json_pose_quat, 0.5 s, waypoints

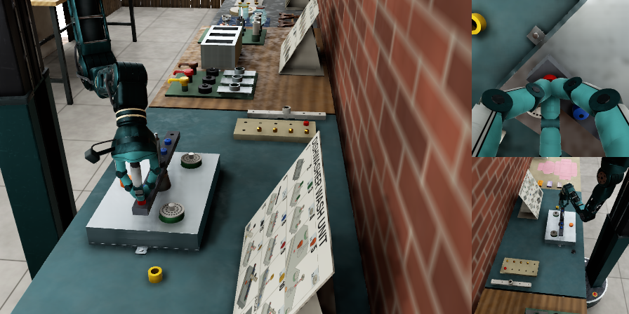R 215 -377 933, 1 -2 -100, -6 100 -2, 0, tips 0 -6 153, 7 4 153, -7 4 153. Base. Camera 334 -1260 1504, 9 87 -49, 99 -10 0
{"arm": {"position": [0.215, -0.377, 0.933], "rotation": [0.005, -0.028, 1.000, -0.008], "gripper": 0.000, "thumb": [0.000, -0.006, 0.153], "index": [0.007, 0.004, 0.153], "middle": [-0.007, 0.004, 0.153]}, "base": [0.000, 0.000, 0.000]}

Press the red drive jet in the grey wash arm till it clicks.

{"arm": {"position": [0.214, -0.376, 0.929], "rotation": [0.005, -0.027, 1.000, 0.008], "thumb": [0.000, -0.009, 0.151], "index": [0.008, 0.004, 0.151], "middle": [-0.008, 0.005, 0.151]}}
